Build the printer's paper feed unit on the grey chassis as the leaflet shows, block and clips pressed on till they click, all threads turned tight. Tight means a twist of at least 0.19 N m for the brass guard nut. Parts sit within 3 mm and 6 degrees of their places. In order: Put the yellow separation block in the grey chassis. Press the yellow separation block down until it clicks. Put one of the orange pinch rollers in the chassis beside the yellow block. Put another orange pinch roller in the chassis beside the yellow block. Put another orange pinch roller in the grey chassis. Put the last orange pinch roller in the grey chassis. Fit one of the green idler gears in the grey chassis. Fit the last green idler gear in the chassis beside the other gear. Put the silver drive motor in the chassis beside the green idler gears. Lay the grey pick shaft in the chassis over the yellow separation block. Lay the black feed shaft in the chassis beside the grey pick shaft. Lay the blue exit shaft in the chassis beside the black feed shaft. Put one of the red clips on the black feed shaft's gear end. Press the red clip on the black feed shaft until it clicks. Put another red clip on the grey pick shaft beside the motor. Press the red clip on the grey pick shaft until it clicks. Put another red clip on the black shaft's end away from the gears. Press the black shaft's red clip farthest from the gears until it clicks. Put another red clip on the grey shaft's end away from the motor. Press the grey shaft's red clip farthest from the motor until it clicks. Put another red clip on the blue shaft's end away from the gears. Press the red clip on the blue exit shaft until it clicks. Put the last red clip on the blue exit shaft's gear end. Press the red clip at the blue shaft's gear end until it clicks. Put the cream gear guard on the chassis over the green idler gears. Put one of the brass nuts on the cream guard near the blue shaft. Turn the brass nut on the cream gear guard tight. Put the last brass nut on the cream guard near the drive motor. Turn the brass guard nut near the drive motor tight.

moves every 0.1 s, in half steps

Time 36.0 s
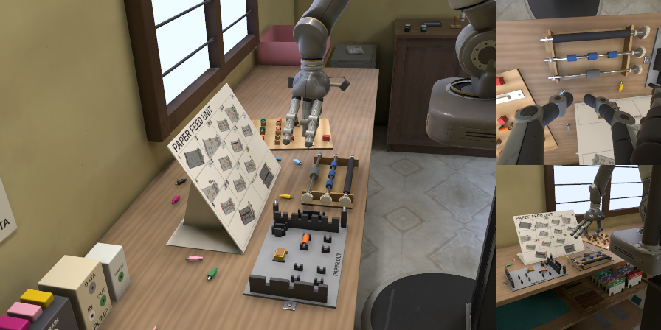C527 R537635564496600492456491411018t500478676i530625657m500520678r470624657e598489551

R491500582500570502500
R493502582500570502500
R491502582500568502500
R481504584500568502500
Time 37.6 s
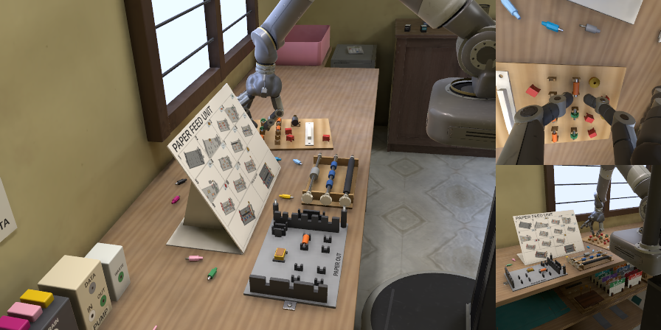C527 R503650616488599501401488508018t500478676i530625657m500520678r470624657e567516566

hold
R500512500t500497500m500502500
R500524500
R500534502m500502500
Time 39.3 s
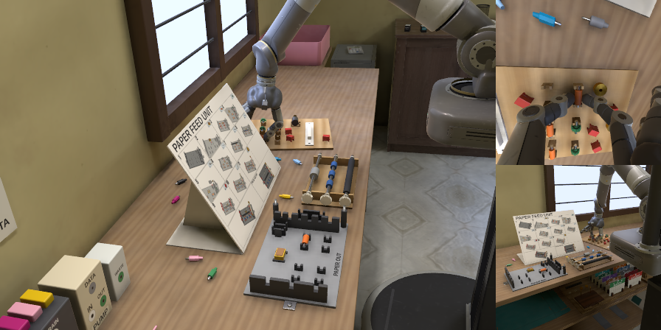C527 R503660616488599501401488508011t500482676i530625657m500516678r470624657e564522569

Rt500502499m500497499
Rt500505497i500496504m500492496r500496504
Rt500508496i500493506m500486493r500493506
Rt500509496i500493506m500485493r500493506
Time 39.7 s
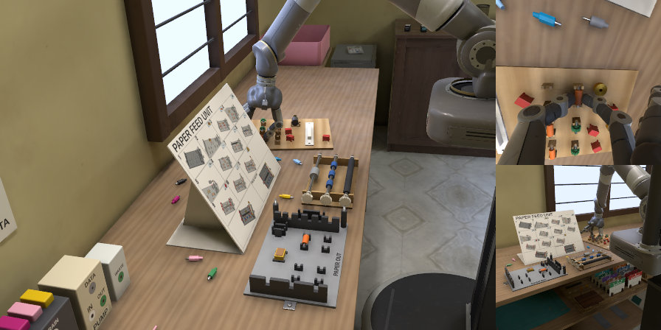C527 R503660616488599501401488508009t500483676i530622659m500515678r470622660e564522569

R500498500i500492506m500486494r500492506
R500492500t500509497i500492506r500492506
R500482500i500492506r500492506
R502466500i500492505r500492505e508482487
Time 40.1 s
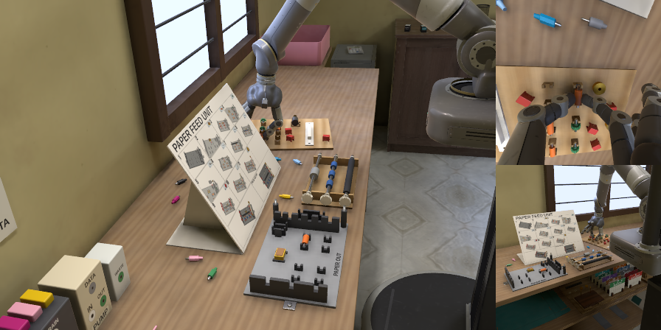C527 R503658616488599501401488508008t500483676i530613667m500514677r470612667e565520568

R502456500i500492505r500492505e511478484
R500470500i500492505r500493504
R500490500i500492505r500492504
hold
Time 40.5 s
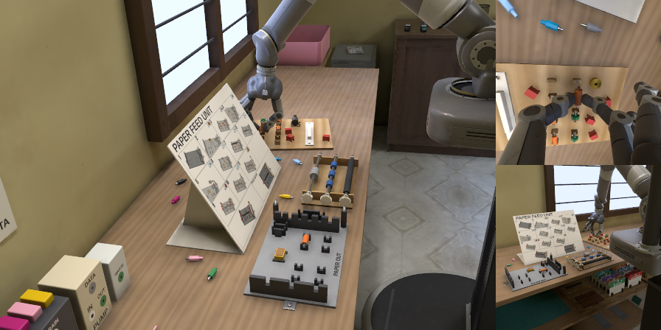C527 R503652616488599501401488508008t500483676i530603673m500514677r470604672e566517566

Ri500496502r500494503
R503498496r500494503
R515488484
R532476467i500498500
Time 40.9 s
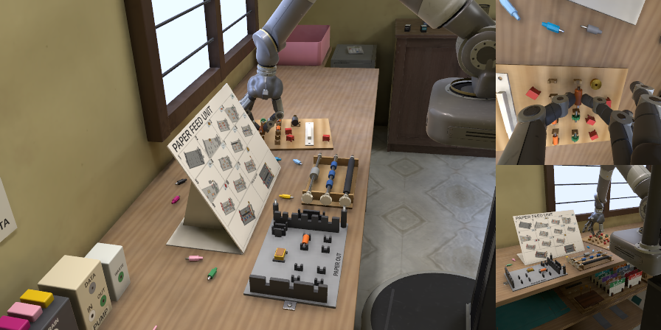C527 R504651614488599501401488508008t500483676i530599675m500514677r470596676e568515565

R550464450
R557458441i500497501
R562454436i500497501r500499500
R562454436498502498500
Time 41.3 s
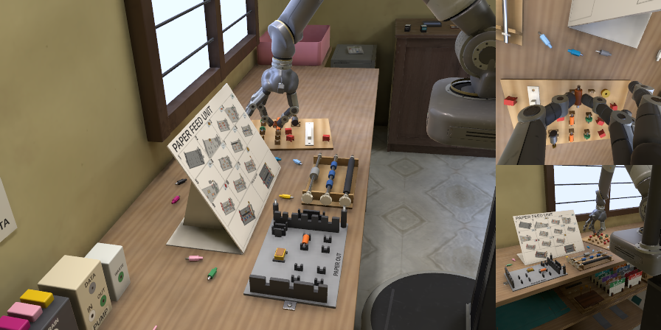C527 R516642602487599501401487508008t500483676i530596675m500514677r470595676e579502557

R562454436
R561456434
R550464424500502498500
R538472415
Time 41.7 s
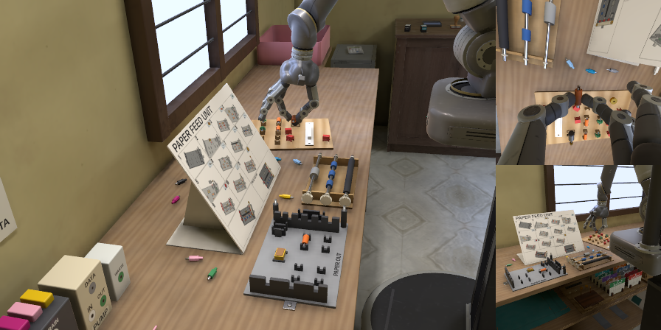C527 R529632586487599502401487510008t500483676i530594676m500514677r470594676e593491548

R523484407498502498500
R511492402498504498500
R506496401
R504498401500502500500
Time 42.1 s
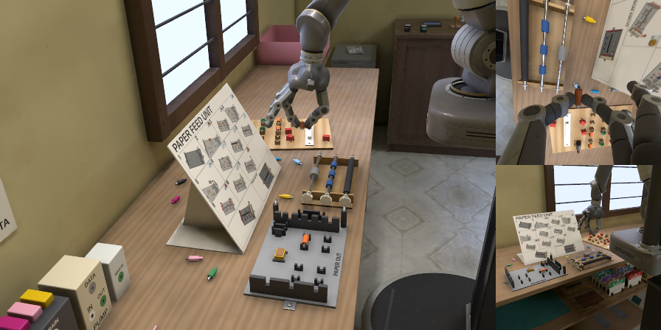C527 R532630565488599502402487512008t500483676i530594676m500514677r470594676e601487539

R504498401498504500500
R504498401e515496460
R504498399498502500500e515496460
R504498399500504500500
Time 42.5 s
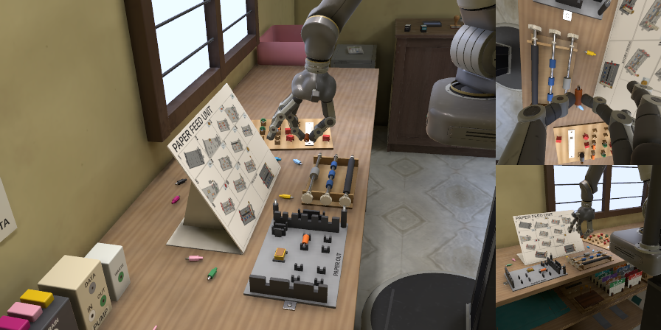C527 R533629542487599501402487514008t500483676i530594676m500514677r470594676e605486530

R504500401
R500504400498504500500
R493510401498504500500
R489516403498504500500
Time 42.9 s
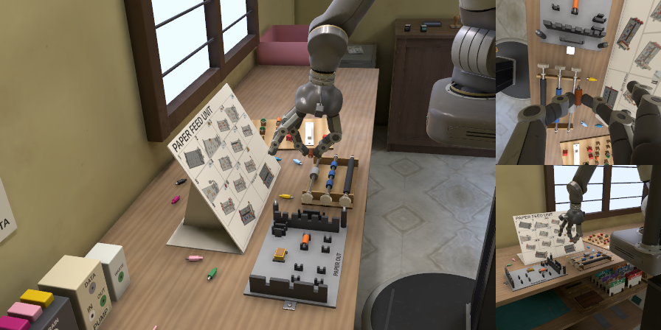C527 R533630523488599502402488517008t500483676i530594676m500514677r470594676e606487522

R487520404498504500500
R485520404500506500500
R485520404500506500500
R485522404498504500500
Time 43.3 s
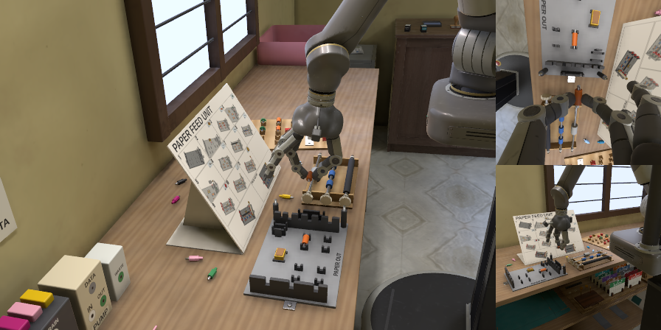C527 R530635498488599503403488522008t500483676i530594676m500514677r470594676e601492509

R482524405498504500500
R482524405500504502500
R480526407500504502500
R480530409498504502500
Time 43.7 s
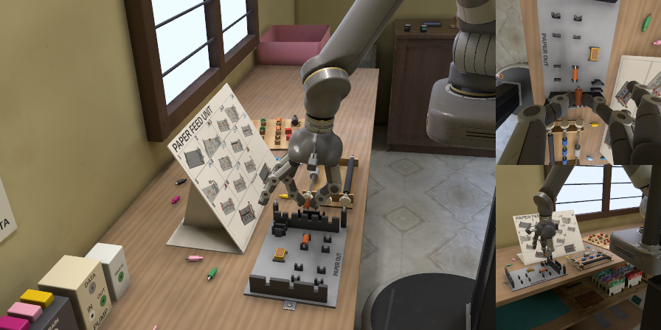C527 R526641477489599504404488525008t500483676i530594676m500514677r470594676e597500496

R477534411
R477534411498502500500e485552438
R476534410e487556439
R479536415500502502500e485554449
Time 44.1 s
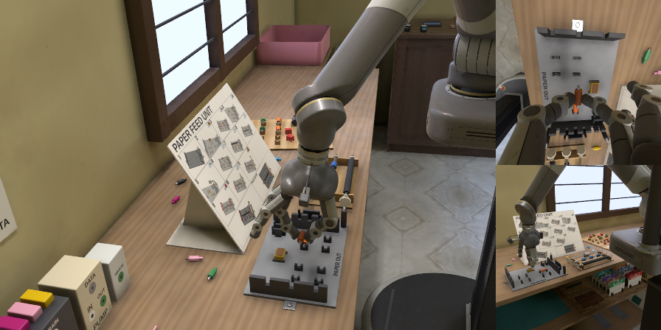C527 R520649457489599503404489527008t500483676i530594676m500514677r470594676e593511483

R484536442
R491530470498502502500
R498516489
hold
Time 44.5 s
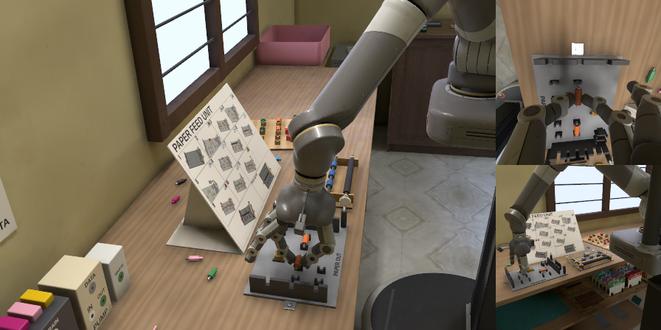C527 R518655448489599504405488529008t500483676i530594676m500514677r470594676e591519477

R500500500
hold
hold
R500506502500502500500
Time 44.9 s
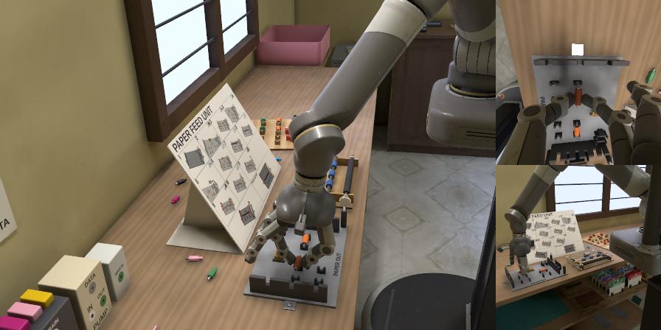C527 R518655448488599503405488529008t500483676i530594676m500514677r470594676e591518477

R500512502
R498520502500502500500
R498522502500504500500
R500520502
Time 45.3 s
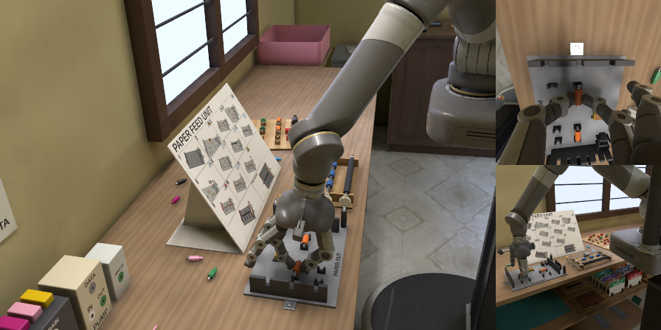C527 R518659448489599503405488530008t500483676i530594676m500514677r470594676e589521476

R502514500
hold
hold
Rt500507497m500490496
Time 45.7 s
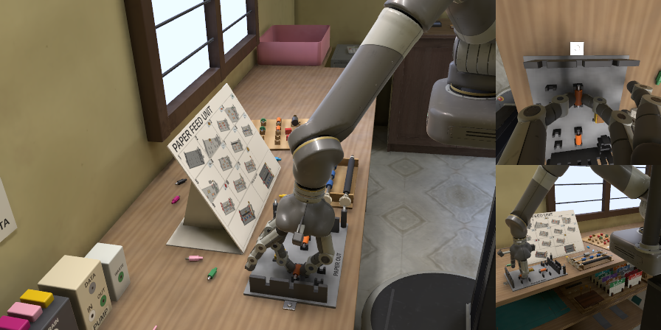C527 R518661448488599503406488531008t500483676i530594676m500515677r470594676e589522475

Rt500502499m500496499
Rt500499500m500501500
Rt500497500m500502500
Rt500496500m500502499
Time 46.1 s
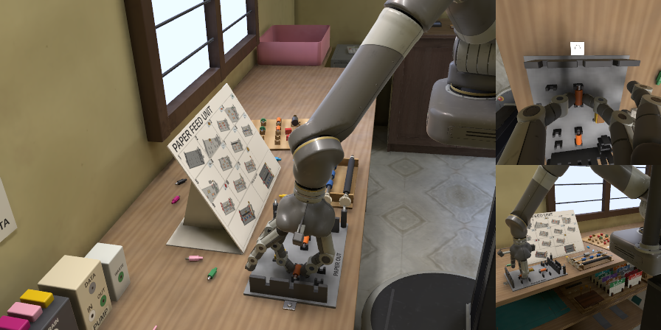C527 R518661448489599503406488531011t500482675i530594676m500517678r470594676e589522475

hold
hold
Rm500501500
Rt500498500
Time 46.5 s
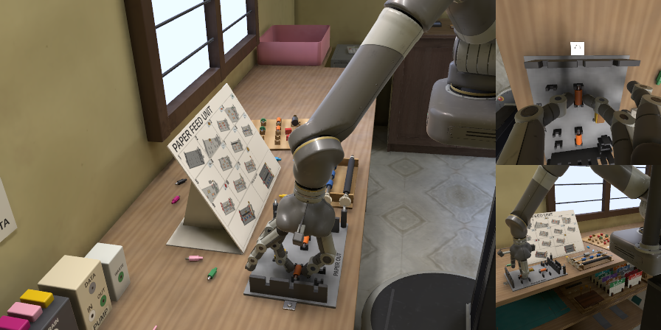C527 R518661448489599503406488531015t500479675i530594676m500518677r470594676e589522475

hold
Rt500498501
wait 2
R500482500
R503460505
R515432527500498500500i500513494r500513494
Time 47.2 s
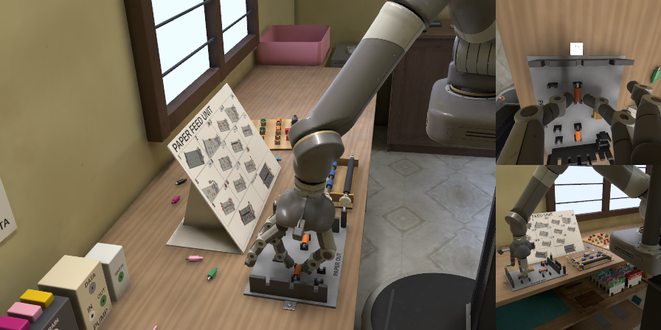C527 R518657448488599503406488531016t500478676i530594676m500518677r470594676e590519477

R533414553i500517491m500501501r500517491
R545420579500498500500i500521488r500517490
R547442598502496500500i500516489r500516489
R539466613502496498500i500513490r500514489
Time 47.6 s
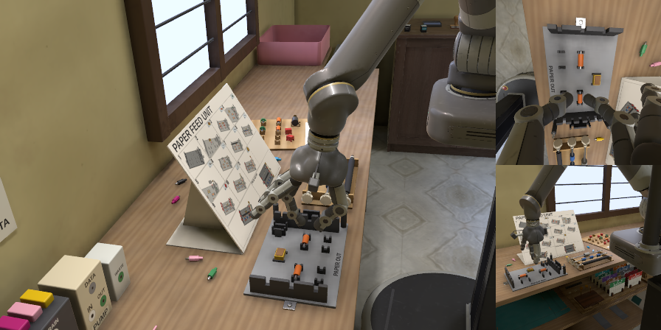C527 R527640464487599503405487529018t500478676i530615665m500519678r470613666e600502490

R531484623500496498500i500509493r500511491
R526494629500496498500i500506495r500507494
R526496627502496498500
R524496624502496498500
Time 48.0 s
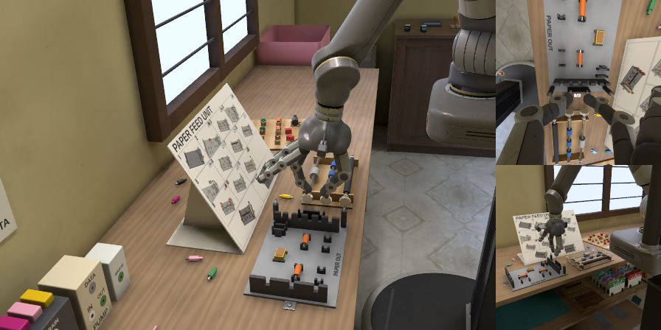C527 R533638492488599502404487526018t500478676i530624657m500519678r470624657e602492506

R524496624502496498500
R524496626502496498500
R522496626500496500500
R522498626500496500500
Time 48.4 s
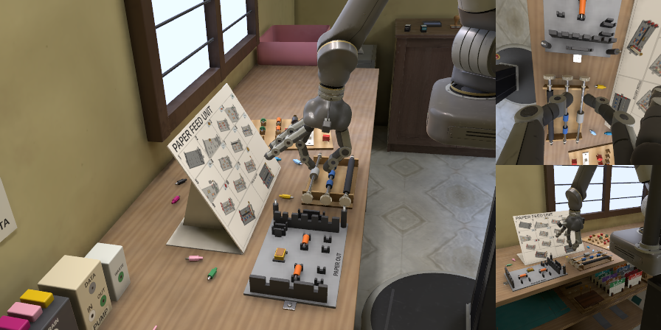C527 R538637520488599502403487522018t500478676i530625657m500519678r470624657e604487521

R522498628502496498500e507490550
R514498626502496498500e500496547
R502500626502496500500e489500549
R491502626
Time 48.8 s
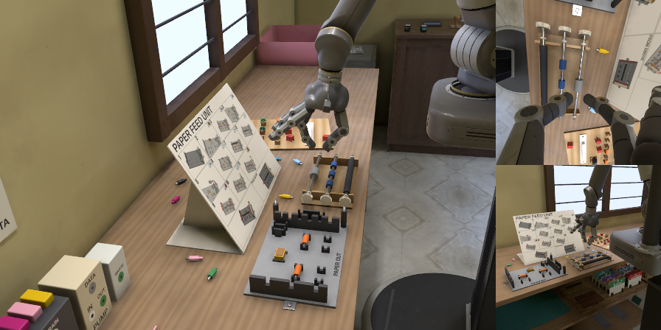C527 R541636549488599502403487519018t500478676i530625657m500519678r470624657e604486534

R483504627500496498500
R479504626
R479504626502496500500
R479502626
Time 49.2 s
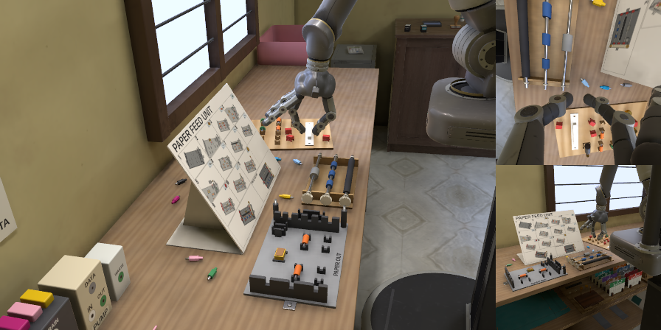C527 R537637577488599501402488516018t500478676i530625657m500519678r470624657e596489546

R479502626502496500500
R480504624502496500500
R480504624502496500500
R481502627
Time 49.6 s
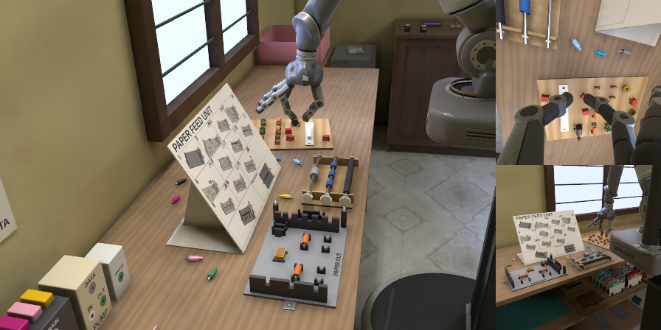C527 R533638605489599501401489512018t500478676i530625657m500519678r470624657e589496560

R479504626500496502500e471538562
R474510623e466548565
R468518620502496500500
R459530615
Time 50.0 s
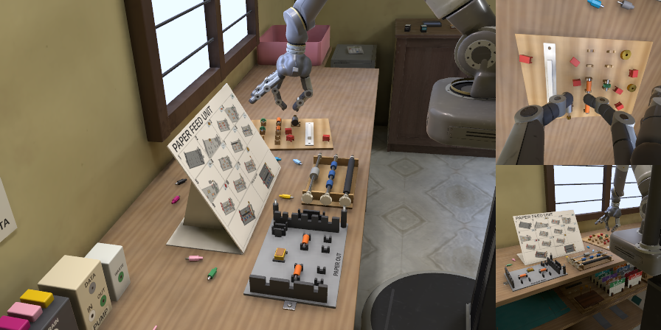C527 R527640633489599500401489509018t500478676i530625657m500519678r470624657e581507575

R455540606502498502500
R464542575
R480536541
R491518515
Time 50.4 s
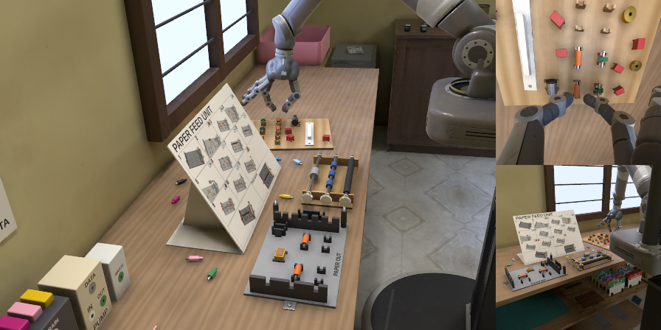C527 R519649651489599500401489508018t500478676i530625657m500519678r470624657e575521587

R497504504
hold
hold
R498512498t500497500m500503500
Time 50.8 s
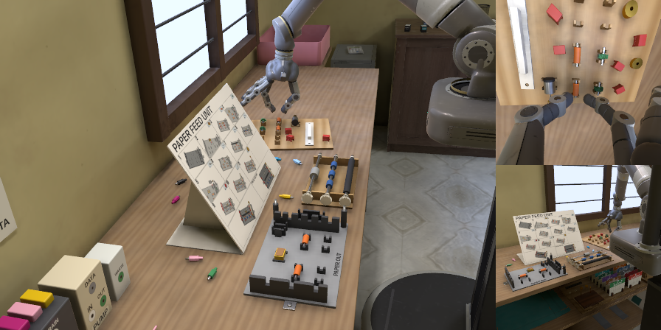C527 R519650651488599501401488509018t500478676i530625657m500519678r470624657e575521588

R498524498
R500534498t500498500
R500538500
R500534498
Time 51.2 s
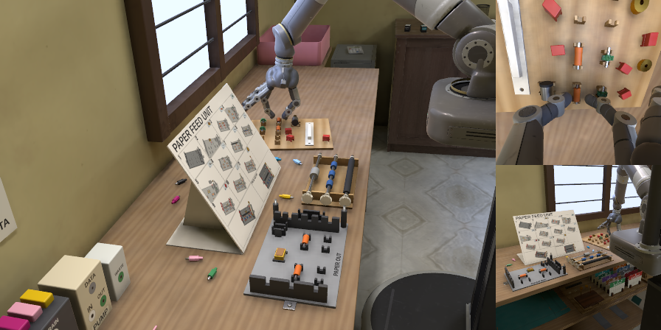C527 R519657651488599501401488509023t500476676i530625657m500522678r470624657e573525590

R500522500
R502510500
hold
hold
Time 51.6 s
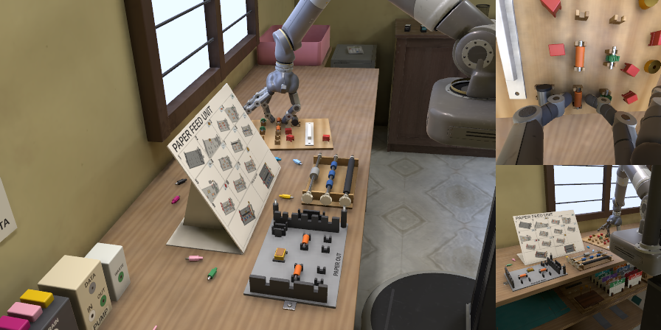C527 R519660651488599501401488509023t500476676i530625657m500522678r470624657e573527590

Rt500505500m500495500
Rt500506500
Rm500495500
Rt500506500m500494500
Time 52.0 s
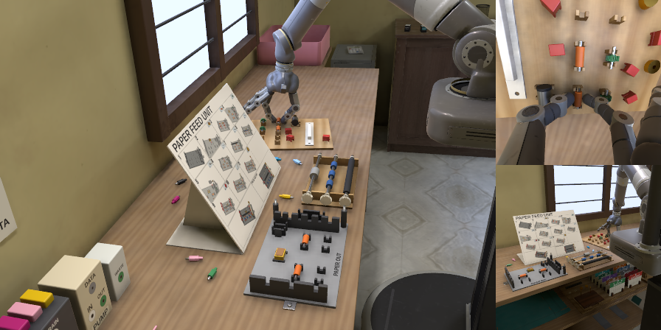C527 R519660651488599501401488509013t500481676i530625657m500517678r470624657e573527590

Rt500506500m500495500
Rt500501500m500494500
Rt500503499m500496498r500499501
Rt500506497i500497503m500490495r500496504
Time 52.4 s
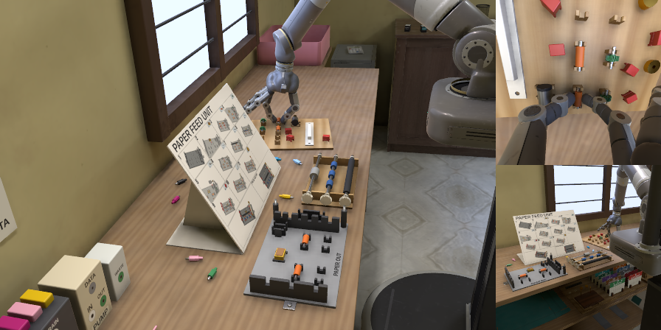C527 R519660651488599501401488509010t500482677i530625657m500515679r470624657e573527590

Rt500511495i500493506m500485493r500493506
Ri500493506r500493506
R500498500i500492506m500485494r500492506
R498492500t500510496i500492506r500492506
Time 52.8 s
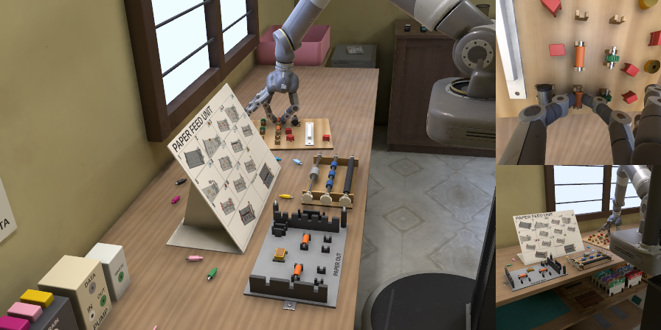C527 R519660651488599501401488509008t500483676i530618663m500515678r470617663e573527590

R498482500i500492506r500492506
R500466500i500492505r500492505
R502456498i500492505r500492505
R500470500i500493504r500492505
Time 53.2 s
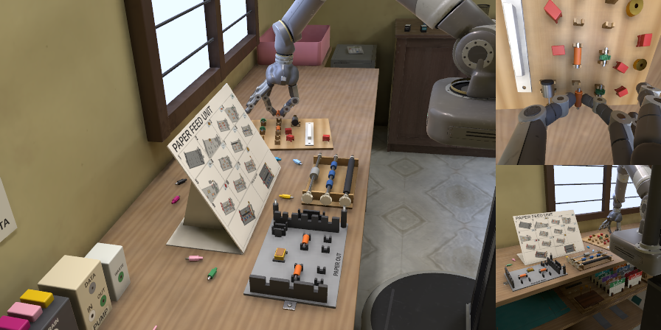C527 R519652651487599501401487509008t500483676i530607670m500515678r470606670e574523589

R500492500i500492504r500492505
Ri500493504r500493504
R500500500i500494503
R503496494500498500500i500494503
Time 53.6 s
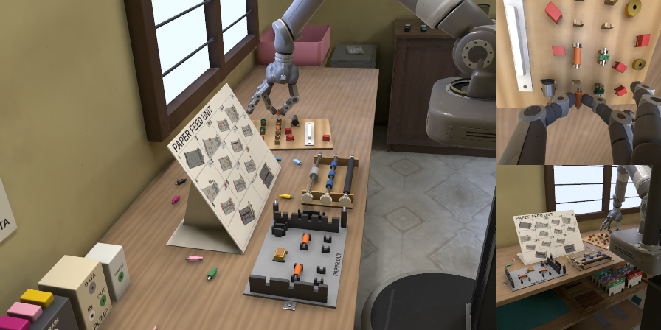C527 R519652651488599501401488508008t500483676i530599675m500515678r470599675e575522588

R512488470500486500500
R521478441500474500500r500498501
R530468412500462500500
R534468390500452500500
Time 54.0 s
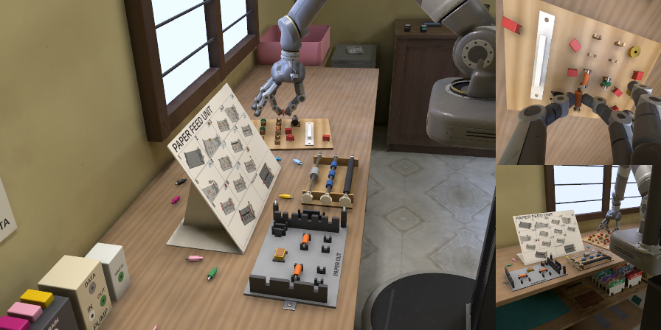C527 R524647636487599498402487485008t500483676i530596676m500515678r470598676e580513584

R532478380500446498500
R526488377500444498500
R525494374498442498500e526460458
R525496374498442498500
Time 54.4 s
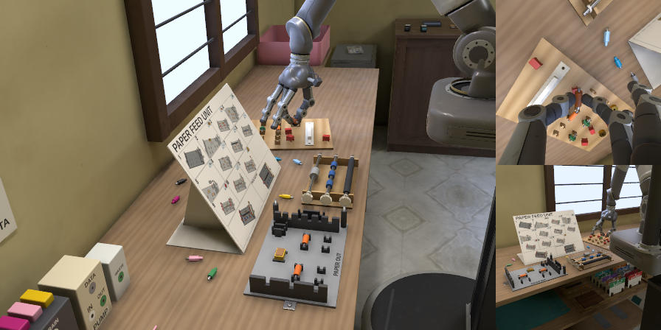C527 R530644608490599494418488445008t500483676i530596676m500515678r470597676e588501574

R523498372498442498500
R523498374498442498500
R523496374498442500500
R523496374498442500500
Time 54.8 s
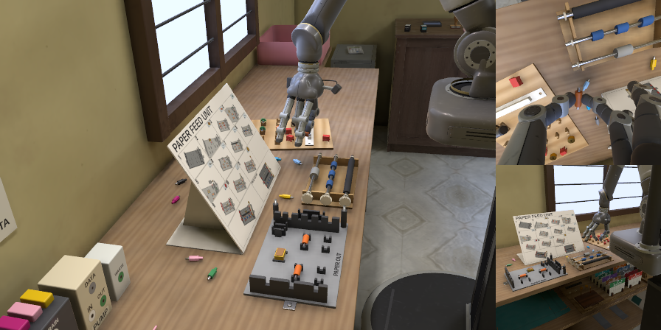C527 R536643579494599490451488414008t500483676i530596676m500515678r470597676e593495565

R521498374498442498500
R519498373498442498500
R513500372498440500500
R507502373498440500500
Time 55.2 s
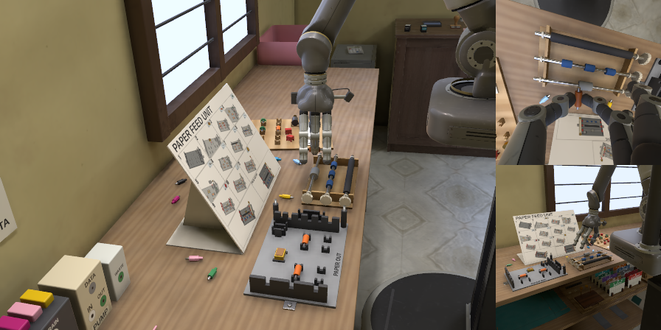C527 R539643551499599488495488401008t500483676i530596676m500515678r470597676e594492557

R500502374500440500500
R501504372500438500500e478506455
R501504370498438498500e472510454
R499504370498438498500
